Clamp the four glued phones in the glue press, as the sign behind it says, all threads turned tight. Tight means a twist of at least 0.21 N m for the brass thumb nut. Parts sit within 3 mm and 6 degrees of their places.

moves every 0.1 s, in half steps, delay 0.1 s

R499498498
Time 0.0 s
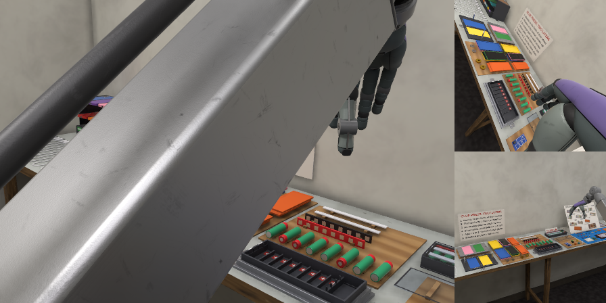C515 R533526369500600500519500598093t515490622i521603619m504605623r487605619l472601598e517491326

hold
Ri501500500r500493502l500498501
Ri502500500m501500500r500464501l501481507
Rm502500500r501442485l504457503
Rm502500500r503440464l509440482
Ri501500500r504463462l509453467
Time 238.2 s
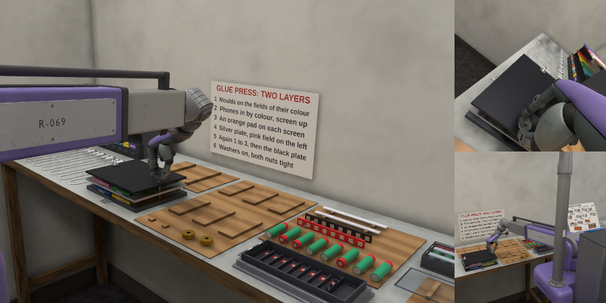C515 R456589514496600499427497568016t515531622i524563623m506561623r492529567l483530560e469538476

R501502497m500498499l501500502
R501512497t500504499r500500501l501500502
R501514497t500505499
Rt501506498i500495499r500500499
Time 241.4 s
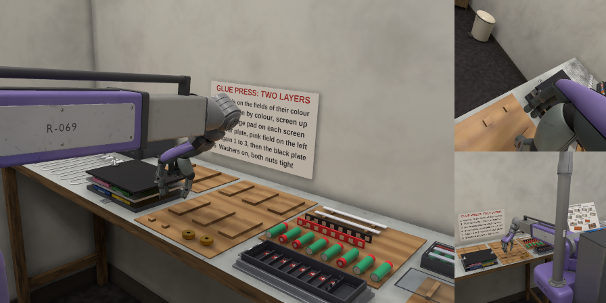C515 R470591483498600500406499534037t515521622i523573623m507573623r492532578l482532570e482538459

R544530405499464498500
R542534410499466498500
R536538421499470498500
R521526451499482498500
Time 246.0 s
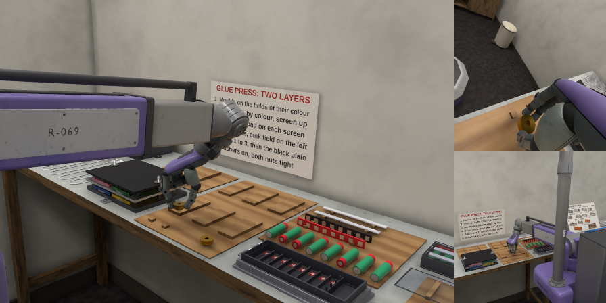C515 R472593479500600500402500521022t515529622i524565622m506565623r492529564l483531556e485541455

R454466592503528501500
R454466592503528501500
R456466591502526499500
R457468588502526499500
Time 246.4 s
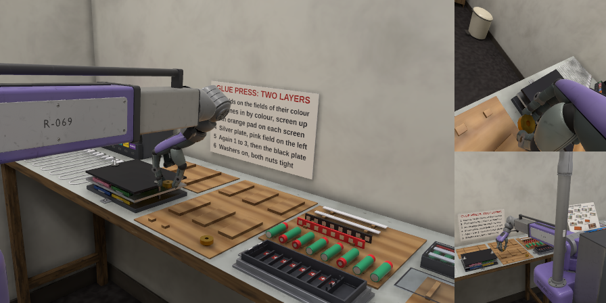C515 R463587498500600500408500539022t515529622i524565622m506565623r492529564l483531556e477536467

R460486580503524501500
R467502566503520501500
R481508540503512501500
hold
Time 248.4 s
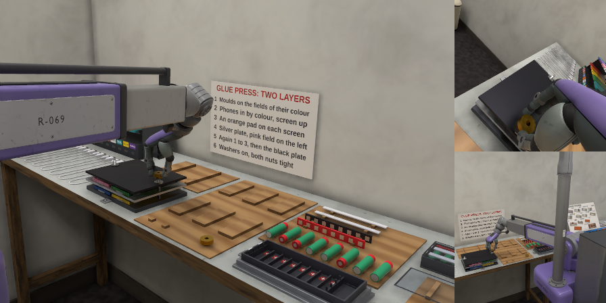C515 R455588513500600500416500554022t515529622i524565623m507566623r492529564l483531556e469536479

R501506497
R499512498500508500500
R499510498500544500500
R499502498500584500500
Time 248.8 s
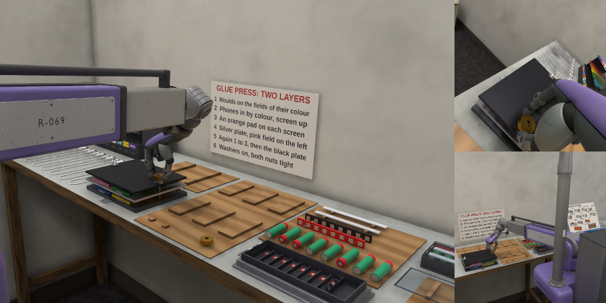C515 R455590514500600500419500558022t515528622i524565623m507565623r492529564l483531556e469537478

R498500496500608500500t502515495i499494499m499491497
R499500498500616500500t503517495i499493499m499490497
R499500498501616497500t503518494i499492498m499489496
R499500498501616497500m500489496
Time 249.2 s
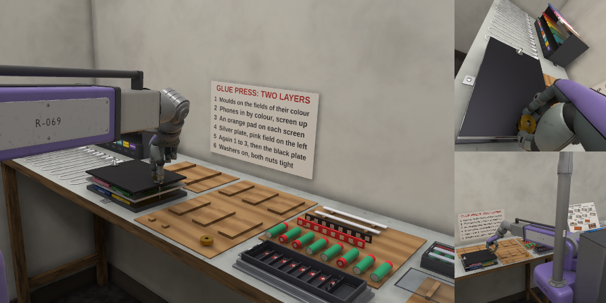C515 R455590514499600499478501598022t514529622i524565623m506566623r492529564l483531556e457537466

R499500498501614497500
R500500500502614499500
R500500500501616497500
R500500500501618497500
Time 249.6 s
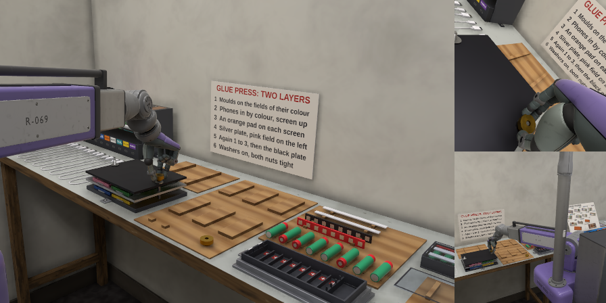C515 R455590514499600499554501584021t514529622i524565622m507565623r492529564l483531556e439537464

R500500500501618497500
R502500499501616497500
R502500499499616498500
R502500499499610498500t503514496i499494499m499492497r500500499
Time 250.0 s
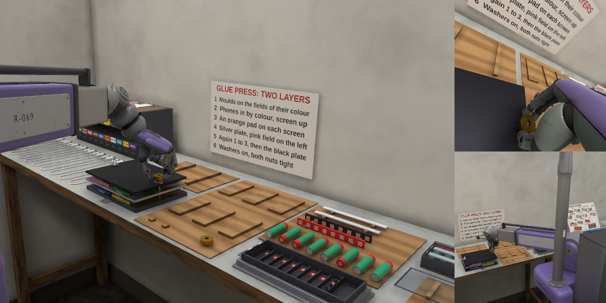C515 R455590514499600501598500520021t514529622i524565622m507565623r492529564l483531556e426537477

R502500499497572499500t501505499i500498500m500497499
R502498499497532499500t499500500i500501500m500501500r499500500l499500500
Rt500499500r499500500l499500500
Ri500501500m500501500r500500499l501500500
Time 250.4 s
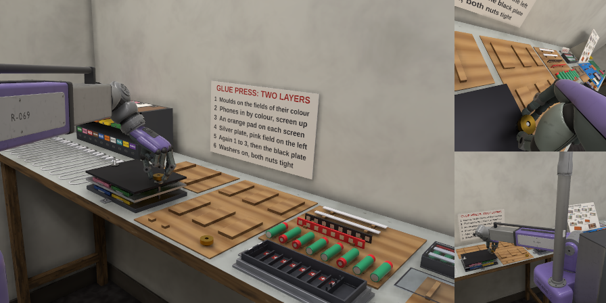C515 R455590514500600500598500478024t514527622i524565623m507567623r492529564l482531556e424538491

Rt500500499i500501500m500501500r501500500l501500500
Rt500498500i500503500m500503500
Rt500496500i500504500m500504500
Ri500503500
Rt501498500i500502500m500503500r499500503l500501504
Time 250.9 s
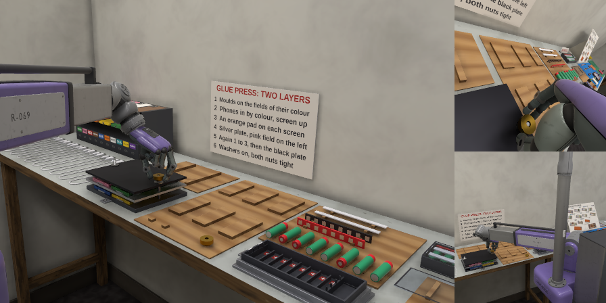C515 R455590514500600499598500478031t514524622i524569623m507570623r492529564l482531556e424538492

R504498498500498500500t501500500l500500506
R517500503500486500500t501497500i500505500m500504499r499501509l500500507
R531500510500472500500r500501506l500501510
R538500520502464499500m500502500r500501504
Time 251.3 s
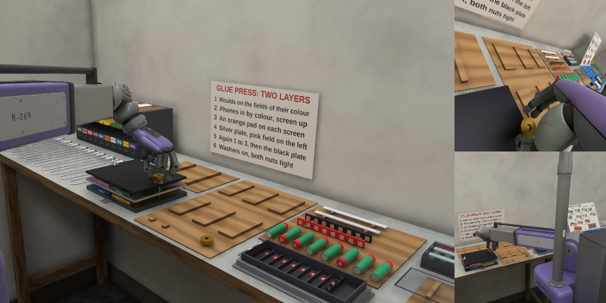C515 R457590515500600499599500484038t515520622i524573623m507574623r492529571l482531563e425538491

R540500524502462499500r500501503
R544500510502464499500t501507499r500501503l500501504
R544498491500464500500t499509499r500501503l500501502
R525498469500462500500t496509499l500500502
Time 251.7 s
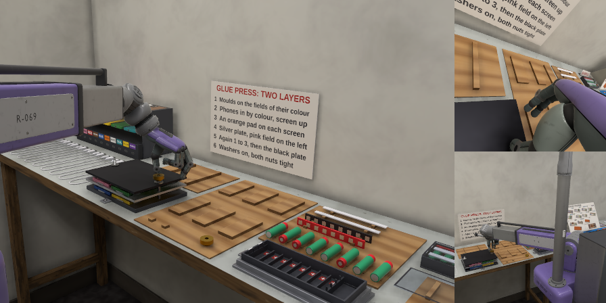C515 R465590518500600500600500509045t520516622i524575623m507575623r492531577l482532569e431538488

R498498457500462500500t493506499
R471500465502462499500t492501500
R455500488502462499500t494496501
R454500510500462500500t497493501
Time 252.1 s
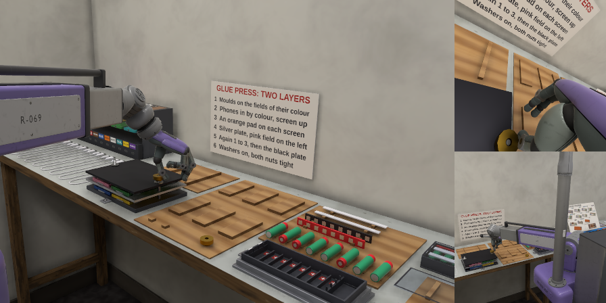C515 R464590512501600500594500534031t513529620i524575623m507575623r492531578l481532570e434538476

R463500526501462502500t500491502
R474500539501462502500t505491502
R486500546501462502500t510495501
R507500548501464502500t514503501
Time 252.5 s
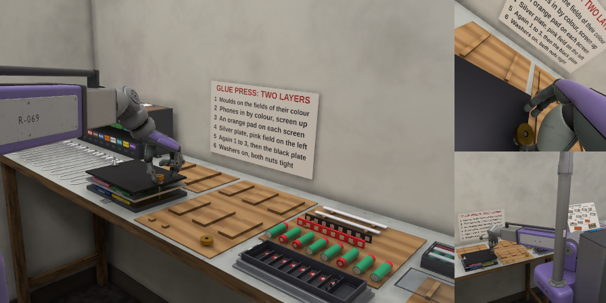C515 R458590517500600499582500558048t504512622i524575623m507575623r492531578l481532570e431538474

R529500539503464501500t513509499
R543500513502464499500t506512498
R541500483502462499500t500511498
R517498461502462499500t496507499
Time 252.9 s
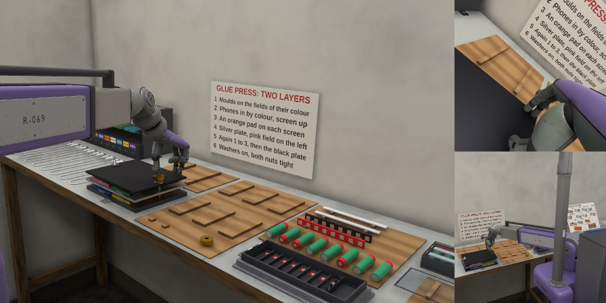C515 R462591524501600499565500576040t524520621i524575623m507575623r492531578l481532570e439538477

R490500454501462502500t494501500
R464500466501462502500t492495502
R452502482500462500500t494488503
R447502500500462500500t499484504
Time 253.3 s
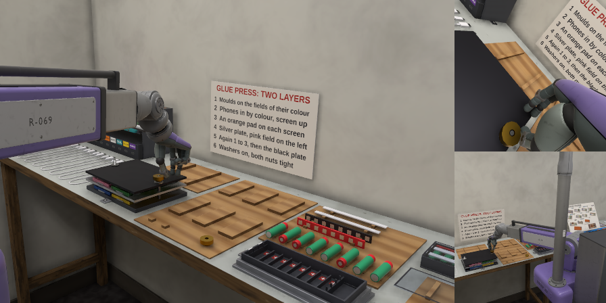C515 R461590517501600500543500590027t512534619i524575623m507575623r492531578l481532570e444538467

R449502515501462502500t506483504
R461500534501464502500t511491502
R479500545501464502500t514501501
R507500543501464502500t509507499
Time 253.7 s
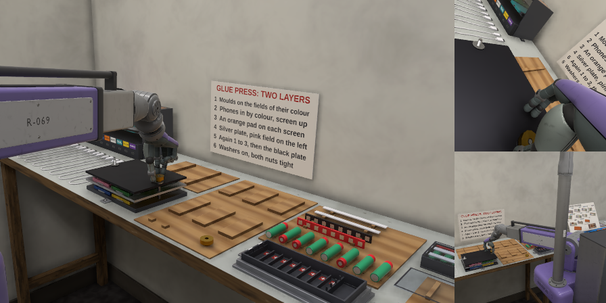C515 R452591521501600500518500598051t514509623i524575623m507575623r492531578l481532570e443538468

R531500530501462502500t503509499
R539498499501462502500t498509499
R535498471501462502500t492506499
R511500453500460500500t490499500
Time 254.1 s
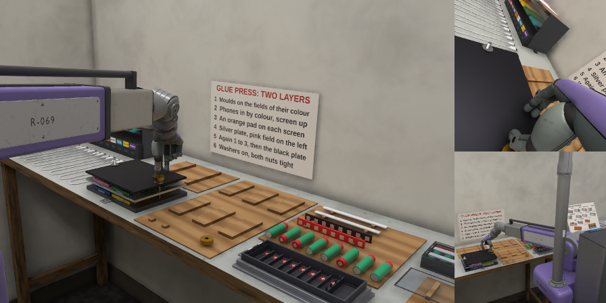C515 R457590525500600500493500600033t526527620i524575623m507575623r492531578l481532570e452538475

R490502450500460500500t491492502m500498500
R481502449501462502500t497487504i500498501
R483498453501464502500t502485504i500498500
R487496467501476502500t506489503
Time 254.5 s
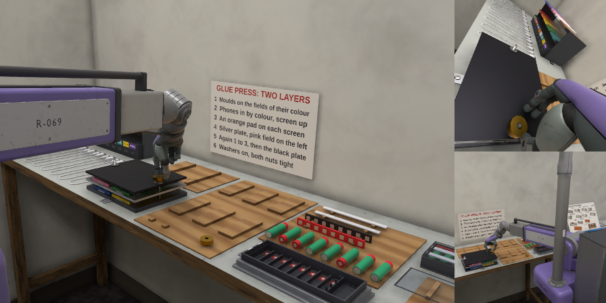C515 R457591516501600500467500594035t510524621i524574623m507574623r492531578l481532570e458538469

Rt503497501
Rt501502500
hold
Rt500503499
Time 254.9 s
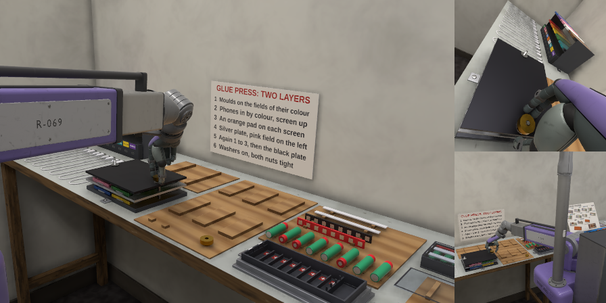C515 R455590514500600501460499592038t515520623i524573623m507573623r492531578l481532570e459538466

R504478494t500501499i500501500
R508440485500498500500
R521438464500494500500
R540474433500486500500
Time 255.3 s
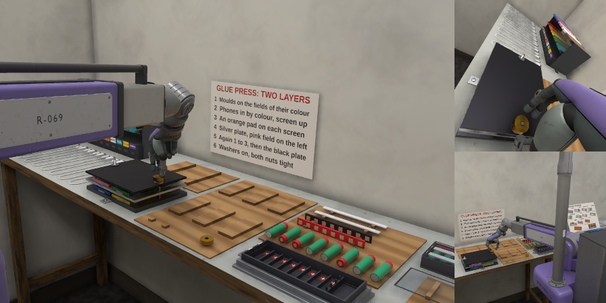C515 R456584512500600501459499591037t515522622i524573623m507573623r492531578l481532570e459534466

R553514409500482500500
R557528401498480501500
R558530402498480501500
R558530402500480500500
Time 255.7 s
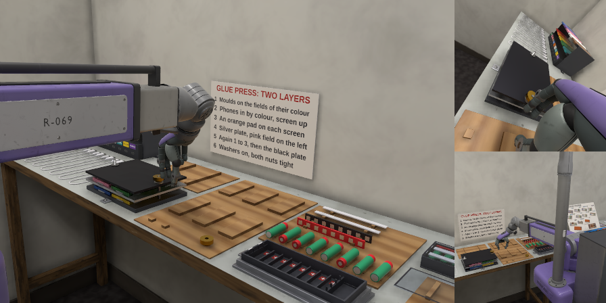C515 R466586495500600501449499586037t515521622i524574623m507573623r492531578l481532570e469533453

R557532401499480498500
R559530400497480499500
R559530400497480499500
R560530402498480501500
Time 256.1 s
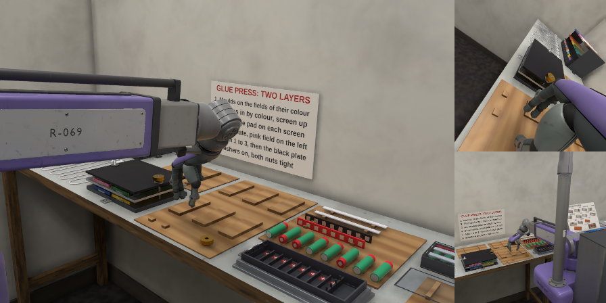C515 R478592475500600501437500578037t515521622i524574623m507573623r492531578l481532570e480538439

R557534405498480501500
R554540411498482501500
R540534433499486498500
R519518465
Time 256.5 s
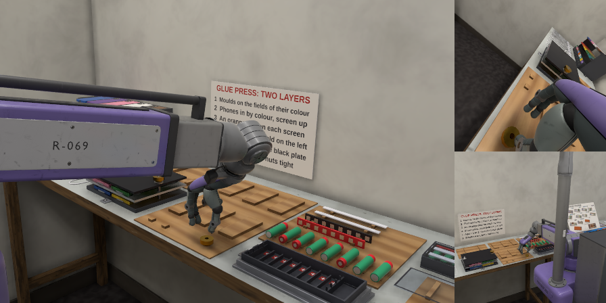C515 R489599457499600501428499569037t515521622i524574623m507573623r492531578l481532570e491544426

hold
R501500497
hold
hold
hold
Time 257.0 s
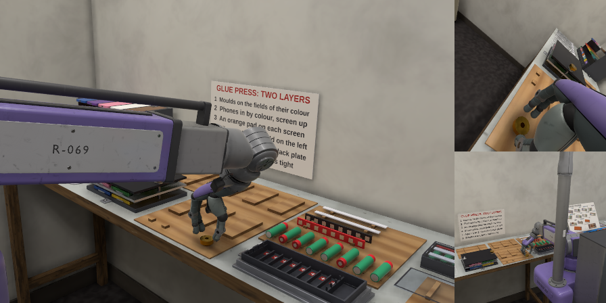C515 R490601455500600500427500568037t515521622i524574623m507573623r492531578l481532570e494546423

R499514498
R501526497498498501500
R502522499
hold
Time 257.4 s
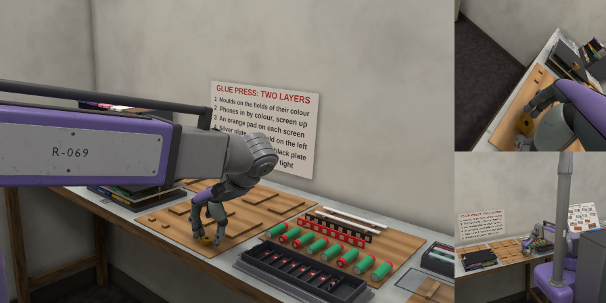C515 R491604454500600500426500567037t515521622i524574623m507573623r492531578l481532570e494548423

R499500498
hold
hold
Rt500503500i500498500m500496500
Rt500504500i500496500m500494500
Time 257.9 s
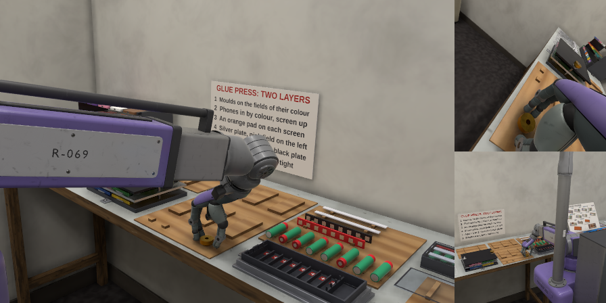C515 R491605454500600499426500567037t515521622i524574623m507573623r492531578l481532570e494549424

Rt500504500
Rt500504500i500497500m500494500
Rt500503500i500497500m500494499
Rt500503500i500497500m500494499
